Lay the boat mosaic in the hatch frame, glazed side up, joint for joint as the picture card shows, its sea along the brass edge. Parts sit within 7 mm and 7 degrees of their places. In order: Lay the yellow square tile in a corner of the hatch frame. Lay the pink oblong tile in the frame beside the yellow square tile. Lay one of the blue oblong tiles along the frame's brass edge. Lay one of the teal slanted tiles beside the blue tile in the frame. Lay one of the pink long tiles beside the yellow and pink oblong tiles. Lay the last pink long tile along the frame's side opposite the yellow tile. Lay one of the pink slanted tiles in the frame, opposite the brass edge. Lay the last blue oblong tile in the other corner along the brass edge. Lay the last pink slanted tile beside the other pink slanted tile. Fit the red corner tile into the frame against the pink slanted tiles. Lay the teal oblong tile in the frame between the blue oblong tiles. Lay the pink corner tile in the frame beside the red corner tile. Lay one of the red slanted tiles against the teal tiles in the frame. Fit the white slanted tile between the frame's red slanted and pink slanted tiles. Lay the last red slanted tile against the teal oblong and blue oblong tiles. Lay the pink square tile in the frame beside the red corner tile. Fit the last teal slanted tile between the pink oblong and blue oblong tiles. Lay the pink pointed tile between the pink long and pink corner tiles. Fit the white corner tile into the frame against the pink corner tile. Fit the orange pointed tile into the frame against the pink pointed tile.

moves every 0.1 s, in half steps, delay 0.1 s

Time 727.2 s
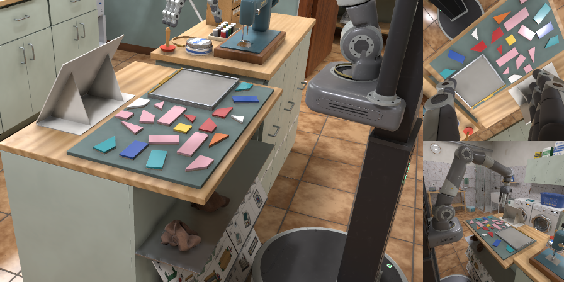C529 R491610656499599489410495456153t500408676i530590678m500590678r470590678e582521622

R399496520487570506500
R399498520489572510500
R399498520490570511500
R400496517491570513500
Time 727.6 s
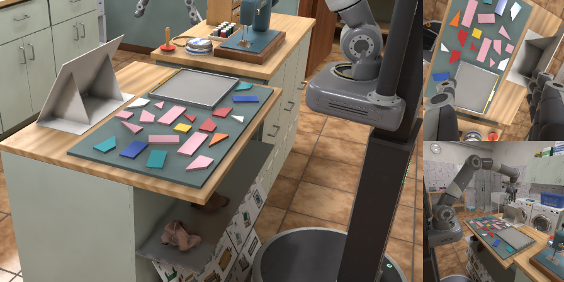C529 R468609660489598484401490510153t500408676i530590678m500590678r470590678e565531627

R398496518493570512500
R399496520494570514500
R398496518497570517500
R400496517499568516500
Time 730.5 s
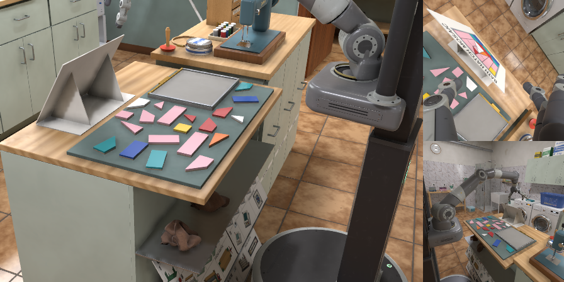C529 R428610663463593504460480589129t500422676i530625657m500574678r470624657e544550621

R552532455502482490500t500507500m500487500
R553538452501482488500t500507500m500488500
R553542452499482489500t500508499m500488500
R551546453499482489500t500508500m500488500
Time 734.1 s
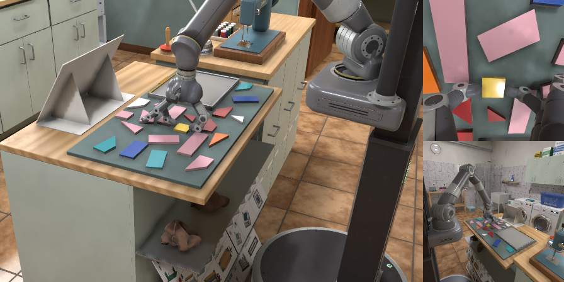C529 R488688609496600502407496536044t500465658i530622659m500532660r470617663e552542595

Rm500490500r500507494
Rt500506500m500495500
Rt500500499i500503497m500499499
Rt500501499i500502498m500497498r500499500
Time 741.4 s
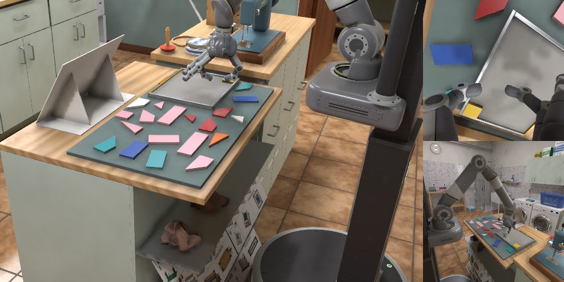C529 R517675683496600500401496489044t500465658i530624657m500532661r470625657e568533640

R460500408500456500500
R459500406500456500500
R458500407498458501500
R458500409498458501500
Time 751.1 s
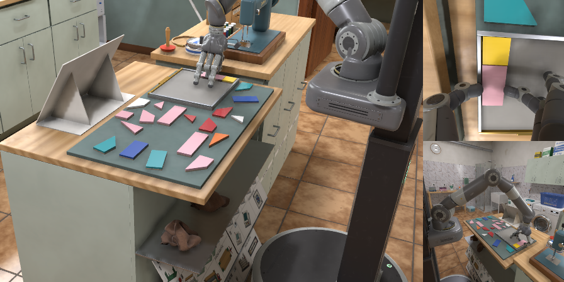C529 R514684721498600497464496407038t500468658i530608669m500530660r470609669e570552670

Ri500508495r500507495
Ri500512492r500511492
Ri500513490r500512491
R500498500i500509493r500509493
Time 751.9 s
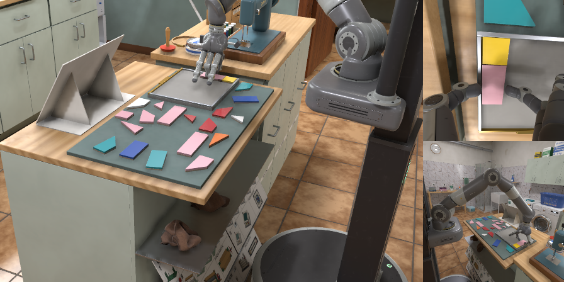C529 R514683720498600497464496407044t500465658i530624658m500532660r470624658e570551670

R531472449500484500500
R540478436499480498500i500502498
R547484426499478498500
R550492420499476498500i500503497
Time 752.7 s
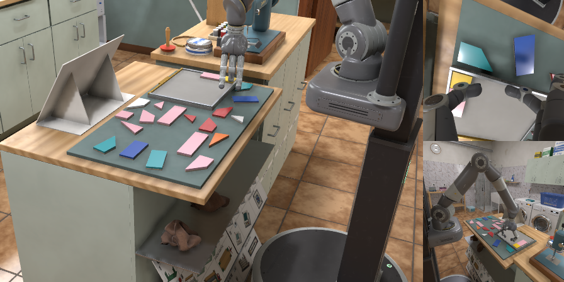C529 R532676692500600496493496400044t500465658i530622659m500532660r470623659e584532656

R545518432499480498500
R534524446497484499500
R523526460497488499500
R515520475
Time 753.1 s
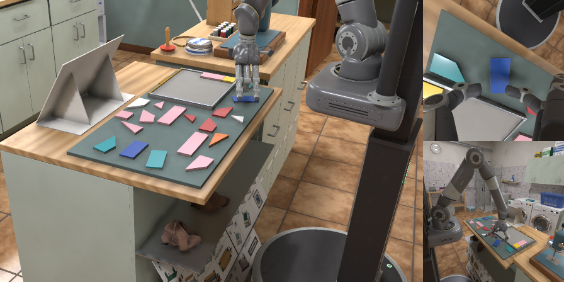C529 R542680677500600496509496400044t500465658i530622659m500532660r470623659e587528651

R506510490500498500500
hold
hold
hold
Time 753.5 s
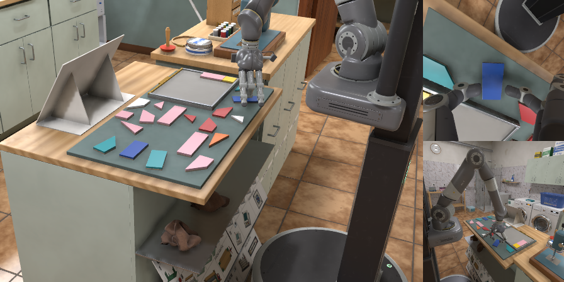C529 R544683673500600496512496401044t500465658i530622659m500532660r470623659e586528651

R498514501
R499528503e477516513
R499526503e478516510
R498516501500498500500
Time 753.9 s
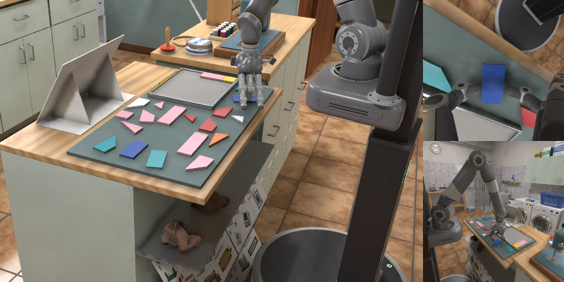C529 R543687674500600496512496401044t500465658i530622659m500532660r470623659e584530653

hold
R500500500500500500500
R500500500
hold
Rt500506500i500502498m500495500r500502498
Rm500490500
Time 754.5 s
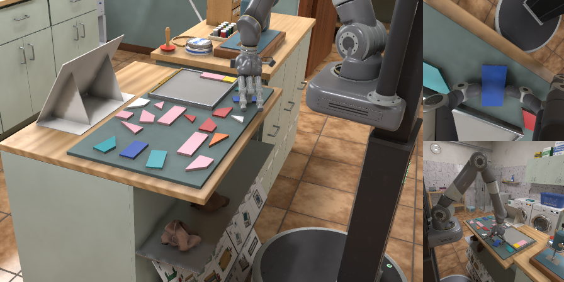C529 R543688674500600496512496401044t500465658i530622659m500532660r470623659e582531654

Rt500506500m500495500
Rt500501499m500498498r500502498
Rt500502498i500499500m500496497r500499501
Ri500497502r500497503
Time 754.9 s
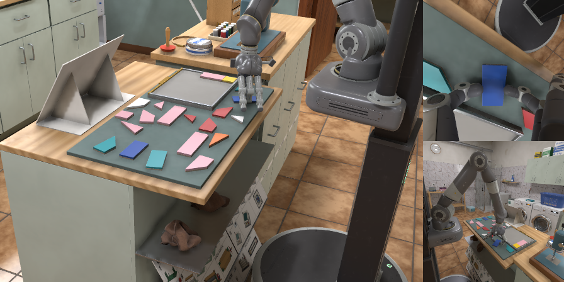C529 R543688674500600496512496401039t500468659i530621660m500530661r470622660e582531654

Rt500503499i500497503m500496499r500496504
Ri500499501r500496503
Rr500496503
hold
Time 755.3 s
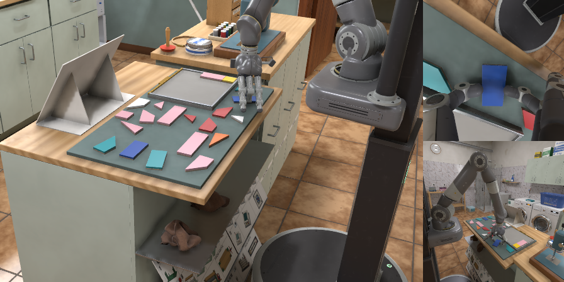C529 R543688674500600496512496401039t500468658i530616665m500530660r470617663e582531654

hold
R500498500
R500496500
R500496500
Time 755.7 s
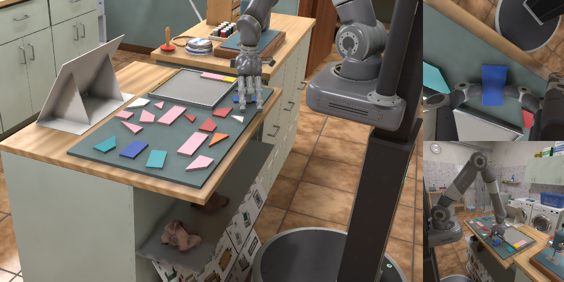C529 R543688674500600496512496401038t500468658i530616665m500530660r470612668e582531654

R500496500i500499501r500503498
R500494500
R498492501500502500500
R486476502500512500500
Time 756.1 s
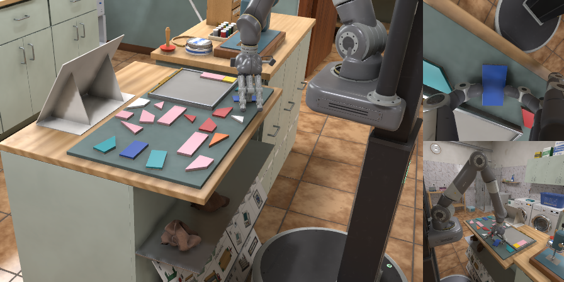C529 R543687674500600496512496401038t500468658i530615665m500530660r470613667e583530653

R470460503500524500500
R451456504500538500500
R434462505500550500500
R418474509500562500500
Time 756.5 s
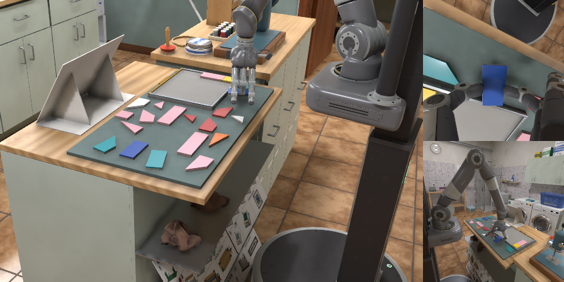C529 R537680674499600496494496400038t500468658i530615665m500530660r470614666e584528649

R408486511500570500500
R403494511500572500500
R403498511500574500500
R405500510500574500500
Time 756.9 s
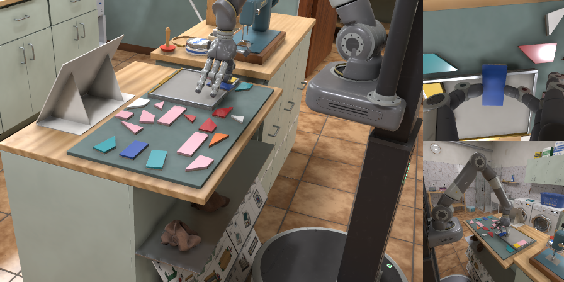C529 R517676677498600496445496417038t500468658i530615665m500530660r470614666e573531645

R405500510501572502500
R403500511501572502500
R405500510501574502500e437544470
R405500510501574502500
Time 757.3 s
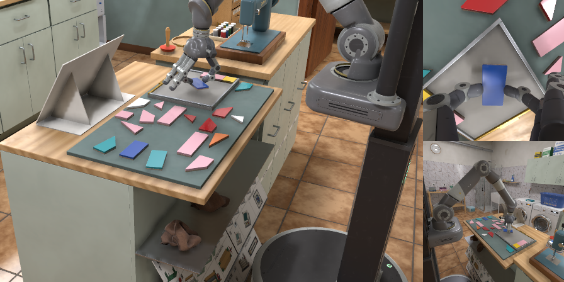C529 R496676679497600498408496460038t500468658i530615665m500530660r470614666e560540642

R404502508501572502500
R414508510501564502500
R427512509501556502500
R445512506501542502500
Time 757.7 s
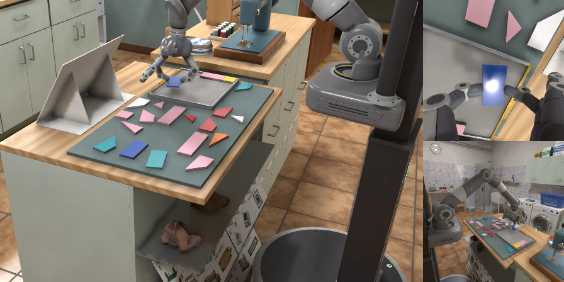C529 R475677681496600500401496514038t500468658i530615665m500530660r470614666e546552636

R464510504501528502500
R484506503501514502500
hold
hold
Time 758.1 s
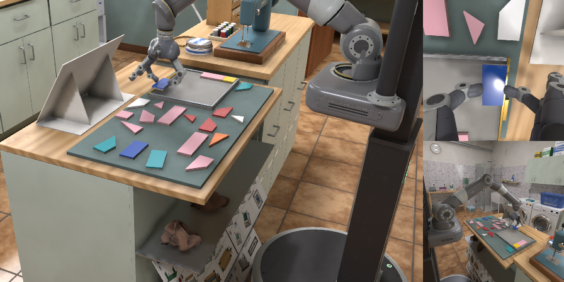C529 R466679682496600501407496537038t500468658i530615665m500530660r470614666e540560634

R500498500
R500500500
R500508500
R500516500
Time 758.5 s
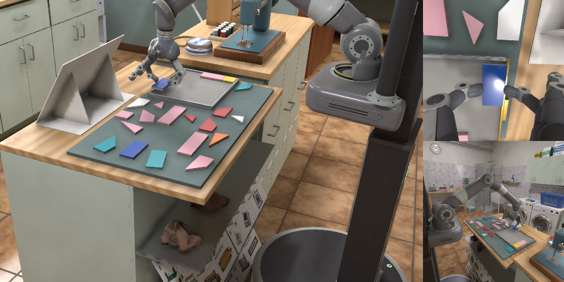C529 R466679682496600501407496537038t500468658i530615665m500530660r470614666e540559634

R501518502
R501516502
R502514499
R500512500
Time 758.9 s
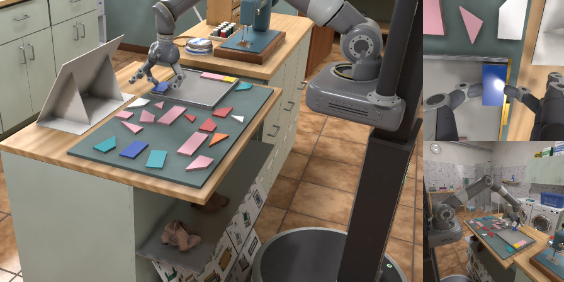C529 R466683682496600501407496537038t500468658i530615665m500530660r470614666e539561635

R495506498
R492500497
R494498496
hold
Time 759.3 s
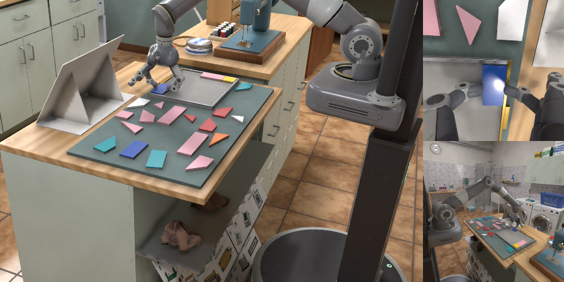C529 R465685682496600501407496537038t500468658i530615665m500530660r470614666e538563635

hold
Rt500502499m500497499
R500500500t500501500m500499500
Rt500499500m500501500
Rt500498500m500503500
Rt500497500
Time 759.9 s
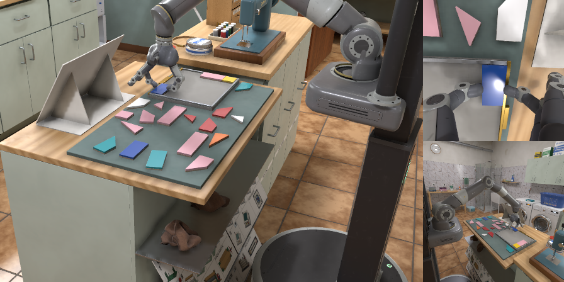C529 R465685681496600501407495537038t500468658i530615665m500529660r470614666e538563635

R500500500i500503497r500503497
Ri500506495r500507495
Ri500508493r500505496
Ri500507494
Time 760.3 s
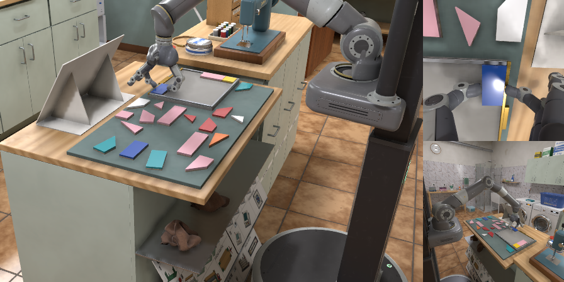C529 R465685681496600501407495537043t500466658i530617664m500532660r470615666e538563635

R500496500r500505496
R501488497i500503498r500505495
R510478480r500505495
R518474460500502500500r500505496
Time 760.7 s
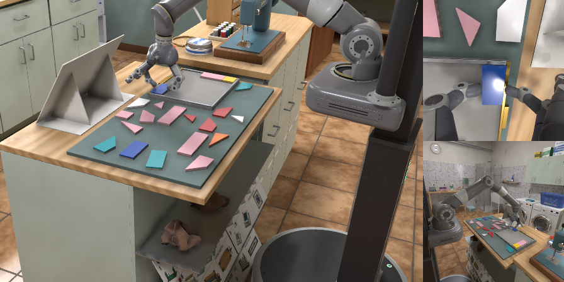C529 R465683681496600501407495537044t500465658i530624658m500532660r470620661e539562635

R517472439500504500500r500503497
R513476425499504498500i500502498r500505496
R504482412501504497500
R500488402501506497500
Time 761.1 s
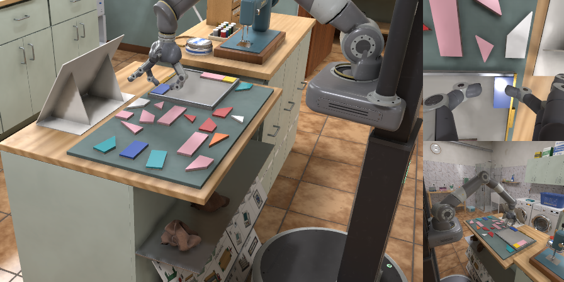C529 R468678669495600501408495539044t500465658i530623659m500532660r470623659e542553627

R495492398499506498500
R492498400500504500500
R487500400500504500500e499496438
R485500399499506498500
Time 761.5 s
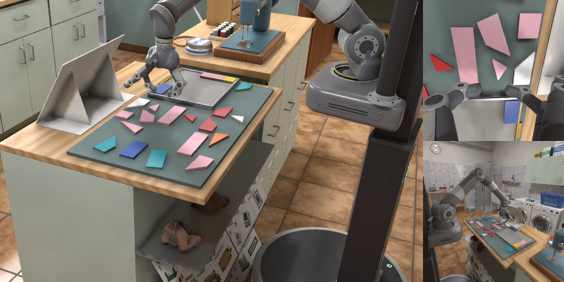C529 R467676647496600502410495543044t500465658i530623659m500532660r470625657e544549614

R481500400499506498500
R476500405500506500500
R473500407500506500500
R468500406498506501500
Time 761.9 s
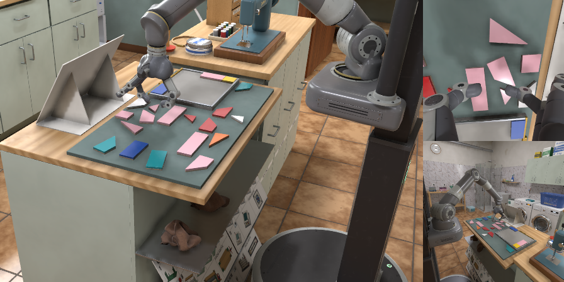C529 R463676625496600502412496547044t500465658i530623659m500532660r470625657e544550601

R463500409498504501500
R459500411500504500500
R458500412500506500500
R453502412500506500500
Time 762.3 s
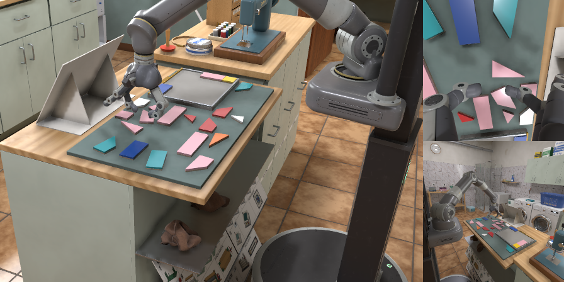C529 R455676604497600502414496551044t500465658i530623659m500532660r470625657e541556592

R448506416499506503500
R448512421499504503500
R449516431498504501500
R449520445498504501500
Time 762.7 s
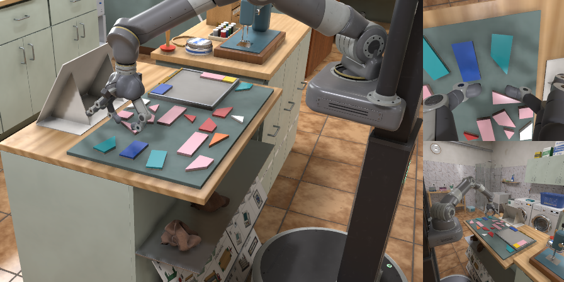C529 R444677585497600503416496555044t500465658i530623659m500532660r470625657e537567584

R450524462
R457524476501502502500
R475514490
hold
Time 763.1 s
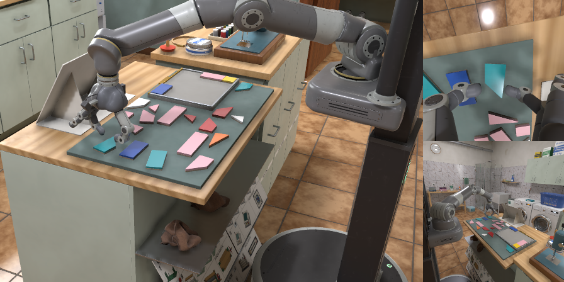C529 R434682576497600503418496557044t500465658i530623659m500532660r470625657e530585582

hold
R501500502498500501500
R500504500
R503514501
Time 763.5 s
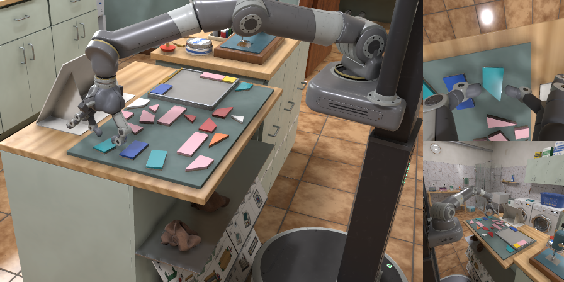C529 R433683575496600503418496557044t500465658i530623659m500532660r470625657e530586583

R504526500
R502526499
R500516500
R500506500
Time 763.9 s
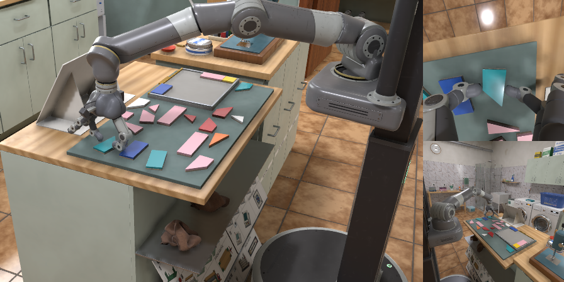C529 R433687575497600503418496557044t500465658i530623659m500532660r470625657e529588583

hold
hold
Rt500507500i500502498m500495500
hold
Rm500495500
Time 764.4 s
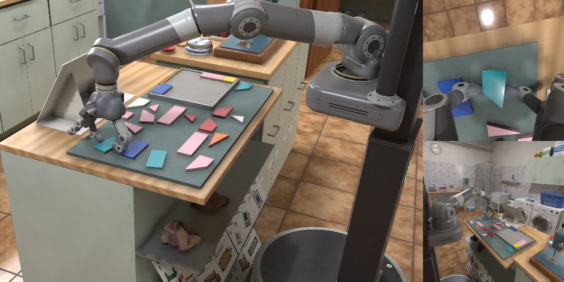C529 R433688575497600502418496557043t500466658i530623659m500532660r470625657e529588583

Rt500500499i500502498m500498499
Rt500501498i500499500m500496498r500496503
Ri500498502r500494505
Ri500497502r500493506
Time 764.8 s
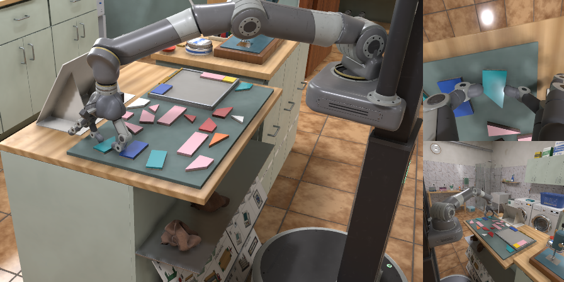C529 R433688575496600502418496557039t500468658i530621660m500530660r470624658e529588583

Ri500499501r500492506
Rr500492506
hold
Rt500502500i500501499r500496503
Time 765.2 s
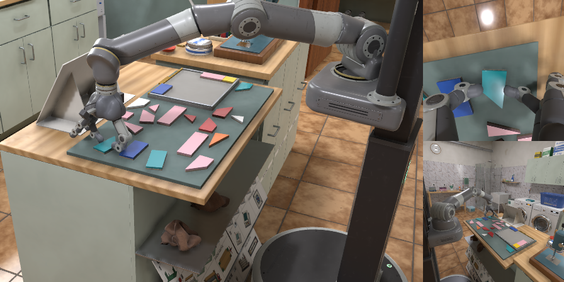C529 R433688575496600502418496557039t500468658i530616665m500530660r470615665e529588583

R500498500
hold
R500496500i500498501r500499501
R500494500
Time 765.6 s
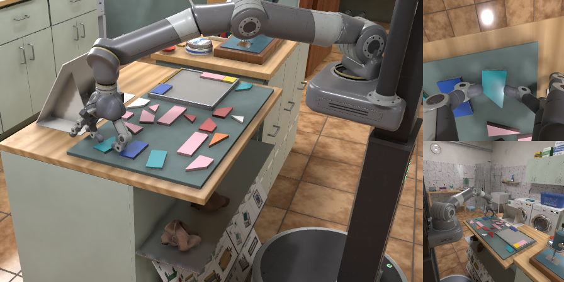C529 R433688575496600502418496557038t500468658i530617664m500530660r470611668e529588583

R500494500i500496502
R504484509i500495503r500500499
R509466522500498500500
R517454541500496500500
